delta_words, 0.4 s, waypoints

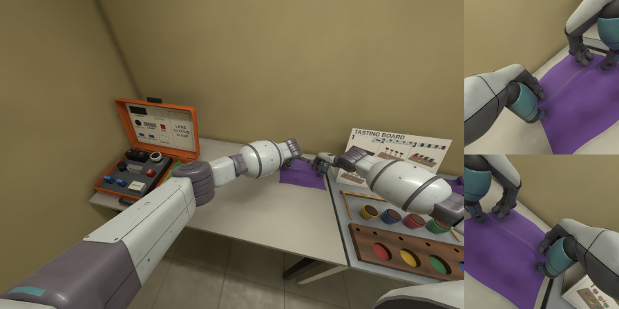R 490 694 560, 1 100 1, 5 -1 100, 25, tips 21 35 153, 30 81 155, 6 81 154. L 322 693 601, 0 100 1, -38 1 -92, 24, tips 21 -36 153, 30 -80 155, 6 -81 154. Base. Head -5 45. Camera 1524, 0 71 71, 100 0 0

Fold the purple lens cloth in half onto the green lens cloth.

R right 1 up 1 away 2 tipnear 1 ccw 1 open 19t500490500i500510500m500510500 L up 2 near 3 ccw 2 open 20t500510500i500491500m500491500 B500500500
